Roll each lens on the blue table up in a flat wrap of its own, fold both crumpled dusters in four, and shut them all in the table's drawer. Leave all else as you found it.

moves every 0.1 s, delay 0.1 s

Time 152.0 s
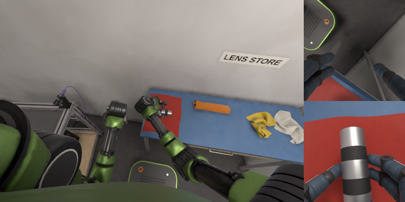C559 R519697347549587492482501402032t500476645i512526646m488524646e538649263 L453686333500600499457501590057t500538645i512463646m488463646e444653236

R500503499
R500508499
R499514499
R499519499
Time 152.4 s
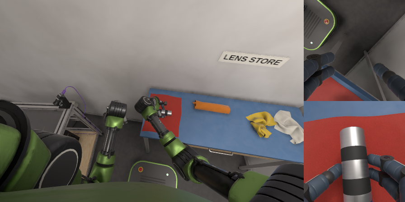C559 R519698348549587492482501402032t500476645i512526646m488524646e537649263 L453686333500600499457500590057t500538645i512463646m488463646e444653236

R500523499500499500500
R500524499
R500521499
R500516499
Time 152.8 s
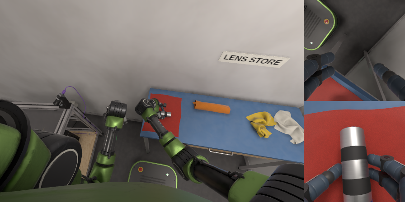C559 R519705348549587492483500401032t500476645i512526646m488524646e537649264 L453686333500600499457501590057t500538645i512463646m488463646e444653236

hold
hold
hold
hold
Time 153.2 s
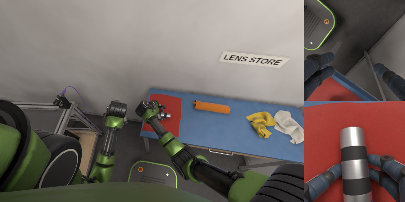C559 R519709348549587492483501401032t500476645i512526646m488524646e537649264 L453686333500600499457501590057t500538645i512463646m488463646e444653236

R501501498
R501502499i500487497m500485495
hold
hold
R500499499
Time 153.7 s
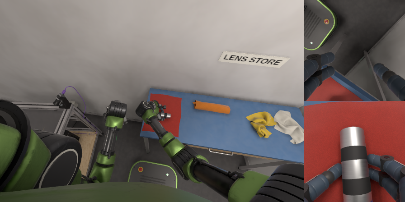C559 R519710347549587492483501401032t500476645i512526646m488524646e537649264 L453686333500600499457501590057t500538645i512463646m488463646e444653236

hold
hold
hold
R500500499
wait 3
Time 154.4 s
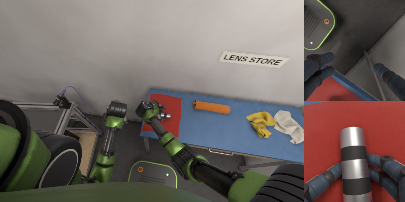C559 R519710348549587492483501401032t500476645i512526646m488524646e537649264 L453686333500600499457501590057t500538645i512463646m488463646e444653236

R501500499
R501501499
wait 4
Rt500508498i500493499m500493498
Rt500500501i500499500m500499500
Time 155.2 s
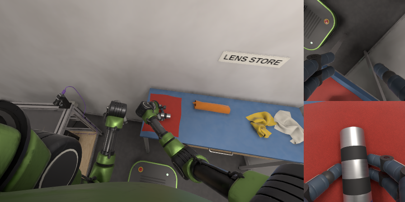C559 R519711348549587492483501401032t500476645i512526646m488524646e537649264 L453686333500600499457501590057t500538645i512463646m488463646e444653236

Rt500498500i500501500m500501500
Rt500498500i500503500m500503500
Rt500497499i500504500m500504500
Rt500493500i500507500m500508500
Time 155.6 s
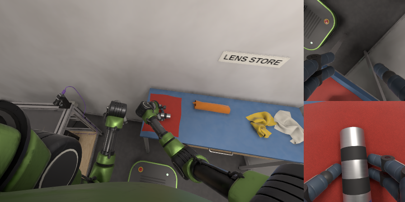C559 R519711348549587492483501401037t500473645i512528647m488527646e537649264 L453686333500600499457501590057t500538645i512463646m488463646e444653236

Rt500493500i500505500
hold
Rt500497500
hold
hold
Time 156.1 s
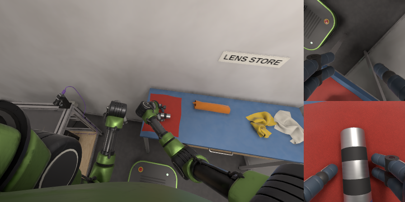C559 R519711348549587492483501401051t500465645i512533647m488534646e537649264 L453686333500600499457501590057t500538645i512463646m488463646e444653236

hold
R496493499 L503500498500501500500t500499500i500501500m500501500
R491486500t500501500i500499500m500499500 L506501497500503500500t500496500i500504500m500504500
R488476500501500502500i500499500 L515505495502506500500i500503500m500503500
R490471498503500505500t500503500i500497500m500497500 L523508492503510500500i500503500m500503500
R503474489507499509500t500504500i500497500m500497500 L533512489506514500500t500497500i500502500m500502500
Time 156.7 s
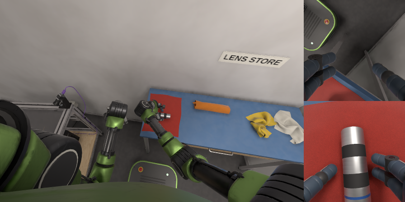C559 R517708348549587492483501401050t500466645i512533647m488533646e536648265 L454687333500600500459500591052t500535646i512465647m488466646e443653236

R517480479511499513500t500502500i500497500m500497500 L539514487509517500500t500492498i500507499m500506499
R530487469513498516500t500503500i500497500 L543515485510518500500t500496500i500505500m500505500
R537491463513498517500t500508499i500493499m500493499 L544516485511518500500t500498500i500502500m500502500
R537495459514498516500t500501500i500499500m500499500 L544518485512518500500t500493499i500505499m500505499
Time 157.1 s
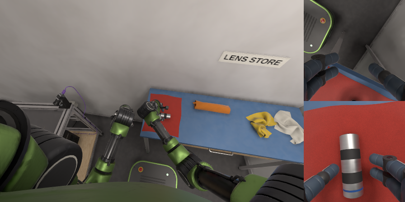C559 R519701344539592501484508402044t500469645i512530647m488530647e544652254 L465691330500600507474493596042t500529645i512470646m488470646e438651230

R534498457515498515500t500505499i500495499m500495499 L543520485513518500500t500496500i500504500m500504500
R529503455517497513500t500502501i500498501m500498501 L542523485515518500500
R526508454518497512500t500503500i500498500m500498500 L540525485516518501500t500498501i500503501m500503501
R522514453519496511500t500508498i500494499m500494499 L538526485517518501500i500504501m500504501
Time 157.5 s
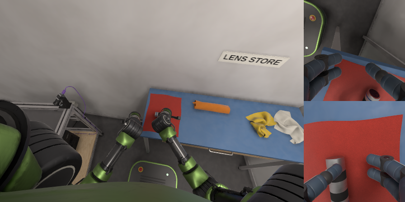C559 R529700332522596517484520403034t500474645i512525646m488526646e559655232 L478697326502598520493480598034t500525645i512474646m488474646e428649228

R518519453519496510500t500501500i500499500m500499500 L535527485517517501500t500497500i500503500m500502500
R513519460516496508500t500504499i500496499m500496499 L529523487515514501500i500503500m500503500
R509516469512496507500t500499502i500499501m500499501 L521518490511511501500t500495499i500504499m500504499
R504510482t500503500i500497500m500497500 L512511494t500500501i500501500m500501500
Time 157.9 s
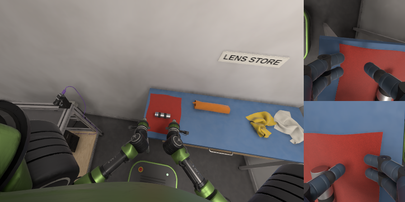C559 R535705319511593536484538409027t500478644i512522646m488523646e573650211 L489705323505593537510463592028t500523645i512477647m488477647e419648232

R502506491t500499501i500500501m500500501 Lt500501500
hold
Ri500501500 Lt500501500
R500500499
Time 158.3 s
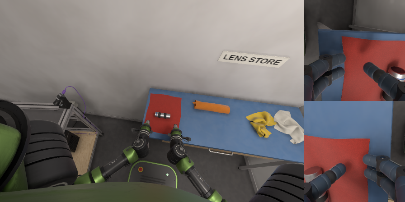C559 R536708314506591542485542411026t500478645i512521647m488522647e577647206 L492708321507591541516458590027t500522645i512479647m488478646e417648234

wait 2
R500503500 L500502500
R500505500 L500505500
R500507500 L500507500
R500507500 L500507500
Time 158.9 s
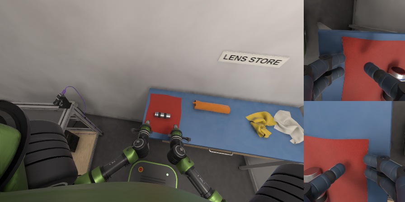C559 R536708314507591542485542411026t500478645i512521646m488522647e577647206 L492708321507591541516458590027t500523645i512479647m488478646e417648234

R500506499 L500506499
L500504499
R500502499
hold
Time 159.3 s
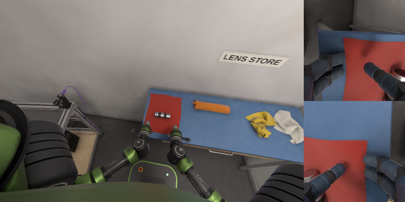C559 R536710314507591542485542411026t500478645i512521646m488522647e577648206 L492710321507591541516458590027t500523645i512479647m488478646e417648234

L500500500
R500500500
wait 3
R500500502 L500500502
R501500504 L501500504
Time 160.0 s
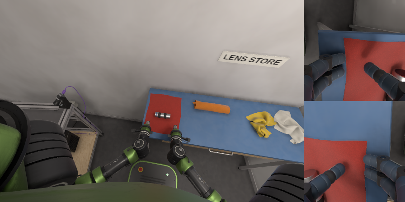C559 R536711314507591542485542411026t500478645i512521646m488522647e577648206 L493710322507591541516458590027t500523645i512479647m488478646e417648234

R501500505 L501500505
R501500506 L501500506
R501500506m500499500 L501500506
R501499507 L501499506
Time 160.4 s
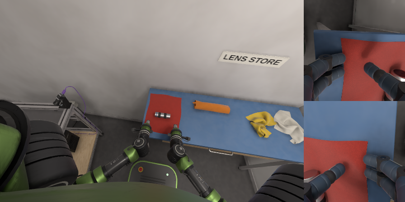C559 R536711316507591542485542411026t500478645i512521646m488522647e576648206 L493711323507591541516458590027t500523645i512479647m488478646e419648234

R501499507 L501499506501500500500
R501499507 L501499506
R501500506 L501500507
R501500506 L501500507
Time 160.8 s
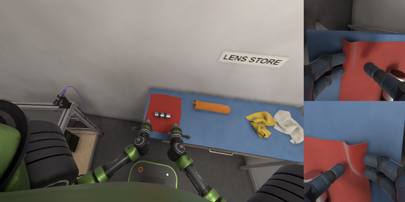C559 R537710318507591542485542411026t500478645i512521646m488521647e574649207 L493710325507591542516458589027t500523645i512479647m488478646e420649234

R501500506 L501500506
R501500506 L501500506
hold
hold
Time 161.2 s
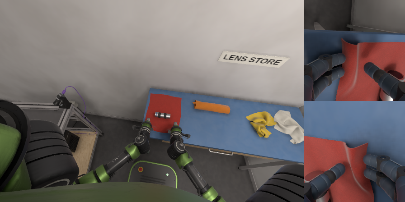C559 R537711320507591542485542411026t500478645i512521646m488521647e573649208 L493711327507591542516458589027t500523645i512479647m488478646e422649234

hold
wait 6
R500500502495501500500 L500500501495500501500m500500501
R500500503491501501500t500499500i500501500m500501500 L500500503490500501500i500499500
R501500505487500502500 L501501504486500502500m500499500
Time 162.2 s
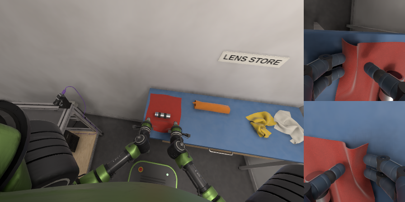C559 R537711320507591541485542410026t500478645i512521646m488521647e572649208 L494711328507591541516458590027t500523645i512479647m488479646e423649235

R501501504485500503500 L501502504485500502500
R501502505484500503500 L501502504484500503500
R500502504484500503500t500499500m500501500 L501502504484500503500t500501500i500499500m500498500
R500502504484499503500 L501502504484500503500
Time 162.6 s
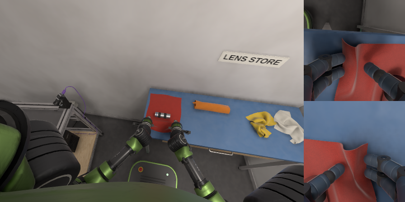C559 R537711321505596527483528405028t500477645i512522646m488522647e567651212 L494711329505596527516473595027t500523645i512478646m488479646e428651236

R500502503484499503500 L501502504484501503500
R500502504484499503500 L501502504484500502500m500498501
R501502504484500502500 L501502503484500502500
R501502503488500502500t500504499i500498499m500497499 L500501503488500502500t500496499i500502500m500502500
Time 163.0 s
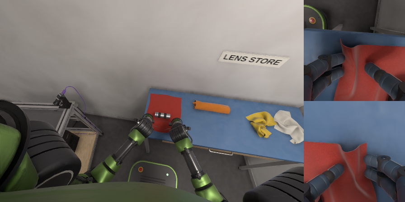C559 R537712322501599511483511402028t500476645i512522646m488522646e563653218 L494712330501599510517490598029t500524645i512478646m488478646e435653241

R501501503t500508498i500494499m500494499 L500501502t500491498i500506499m500506499
Rt500513495i500490497m500490497 L500500502t500486495i500510497m500510497
R500499501t500515494i500488496m500488496 L500500501t500484494i500513496m500513496
R500499501t500512496i500490497m500489497 L500499501t500488495i500511496m500511496
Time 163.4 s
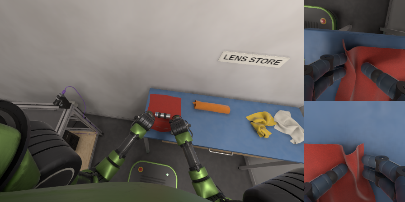C559 R537713323499600500483500401016t500483643i512517645m488517645e560654223 L494712330500600500517500599016t500516643i512483645m488483645e439654244

Ri500493498 L500499501t500492498i500508498m500508498
R500500502t500505499i500495499m500495499 L501499502t500495499i500506499m500505499
R500499502t500505499i500495500m500495499 L501500502t500495499m500505499
R500499502m500494499 L501500502t500494498i500507498
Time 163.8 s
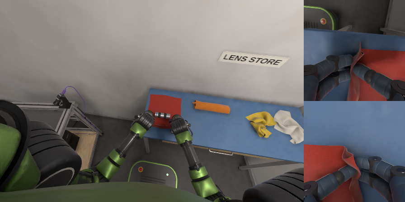C559 R537713324499600500483500401000t500494640i512508642m488508643e560654224 L494712331500600500517501599000t500507641i512490644m488491643e439654245

R500499502t500505499i500495499 L500499502t500493498i500507498m500506499
Rt500506498i500494498m500493498 L500499502i500508497
R501500502t500507498 L500499502t500493497m500507498
R501500502t500507497i500493498m500493497 Lt500492496i500509497
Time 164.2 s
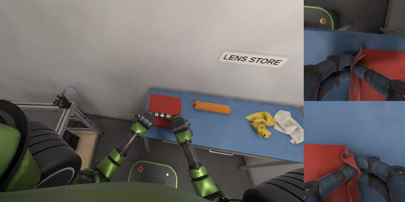C559 R537712324499600500483500401000t500494641i512507644m488507644e560654224 L494712332500600500517501599000t500506641i512490644m488492644e440654245

Rm500492497 L501500502m500507497
R500499501t500508497
Ri500493497
hold
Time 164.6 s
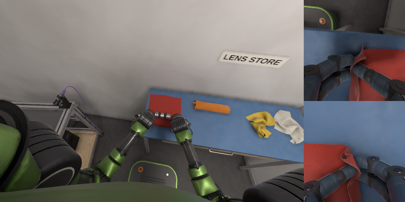C559 R538713325499600500483500401000t500494641i512507644m488507644e559654225 L495712333500600500517500599000t500506642i512491645m488493644e440655246

Ri500492497m500491497
hold
Rt500509496
R500500499i500491497m500491496
hold
Ri500491496m500490496
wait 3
R500496499 L499496499
R501492500499500500500 L499492500499500500500
R501487502497500500500 L500487502497500500500
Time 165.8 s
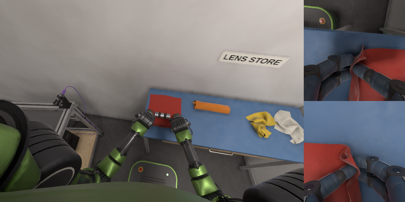C559 R538712325499600500483500401000t500494642i512506645m488507645e559655225 L495712333500600500517500599000t500506642i512491645m488493644e441655246

R501483504496500500500 L500483504496500501500
R502481507495500501500 L501480507495500501500
R502480509494500501500 L501480510494500501500
R503481512493501501500 L502481513493499501500
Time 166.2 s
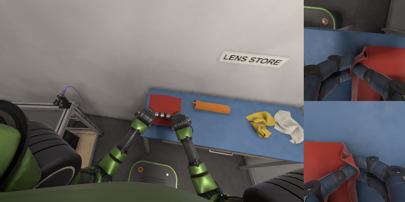C559 R538708326499600497483496401000t500494642i512506645m488507645e558655228 L494708334499600496517504598000t500506642i512491645m488493644e442655248

R502482515491502501500t500510495 L502483515491498502500
R503485517490502501500 L503485517491498502500
R503487519490503501500 L503487519490498502500
R504491520490503501500 L503491520490498502500
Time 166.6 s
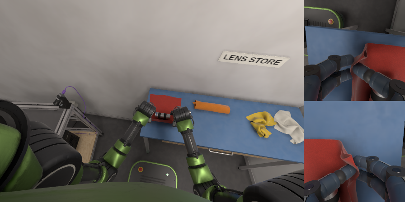C559 R539703331498599488482488402000t500494642i512506645m488507645e556655236 L495703338498599488516513598000t500506642i512491645m488493644e447655255

R504494521490503501500 L504494521490497503500
R504497522489503501500 L504497521490497503500
R504499522489503501500 L504498522490497503500
R504500523489503501500 L504499522489497503500
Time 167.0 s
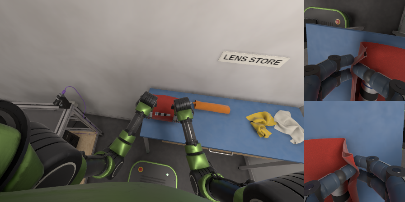C559 R540701336496597477479477405000t500494642i512506645m488507645e554654248 L496701344496597477512523596000t500506641i512491645m488493644e454654266

R504500522489503501500 L504500523489496503500
R504501522489503501500 L504501522489497503500
R504502522489503501500 L503502522490497503500
R503504522490502501500 L503504521490497503500
